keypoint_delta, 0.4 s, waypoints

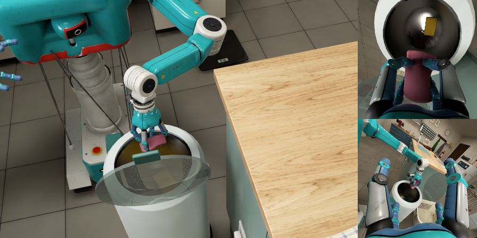R -520 719 814, 99 12 1, -2 25 -97, 126, tips 0 -73 123, 72 0 123, 0 72 123, -72 0 123. L -172 977 727, -1 98 -20, 16 20 97, 36, tips 0 23 123, 22 0 123, 0 -27 124, -27 0 123. Camera 1702, -7 77 63, 100 9 0

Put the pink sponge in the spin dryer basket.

R500500500 L507651465502497527504512534t500500500i499500500m500504499r504500499
